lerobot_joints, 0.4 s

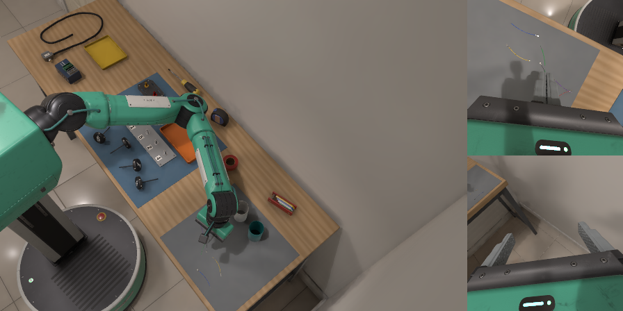R joints 0 39 10 125 -113 73 -18, 528 -314 206, 60 53 -60, 63 -78 -5, 110. L joints 42 56 -45 102 80 -91 128, 545 327 117, -6 -26 -96, -100 -4 7, 0. Torso joints 715. Camera 840 29 1389, -30 40 -87, 76 65 4
{"right_j1.pos": 0.0, "right_j2.pos": 38.8, "right_j3.pos": 10.2, "right_j4.pos": 125.1, "right_j5.pos": -113.0, "right_j6.pos": 72.8, "right_j7.pos": -17.6, "right_grip.pos": 100, "left_j1.pos": 41.8, "left_j2.pos": 55.7, "left_j3.pos": -45.3, "left_j4.pos": 101.6, "left_j5.pos": 80.0, "left_j6.pos": -90.6, "left_j7.pos": 128.1, "left_grip.pos": 0, "t1.pos": 714.9}

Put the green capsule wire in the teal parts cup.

{"right_j1.pos": 0.1, "right_j2.pos": 38.9, "right_j3.pos": 10.3, "right_j4.pos": 125.2, "right_j5.pos": -112.8, "right_j6.pos": 72.9, "right_j7.pos": -17.4, "right_grip.pos": 100, "left_j1.pos": 55.3, "left_j2.pos": 53.0, "left_j3.pos": -54.1, "left_j4.pos": 90.2, "left_j5.pos": 70.5, "left_j6.pos": -105.0, "left_j7.pos": 117.4, "left_grip.pos": 0, "t1.pos": 713.2}
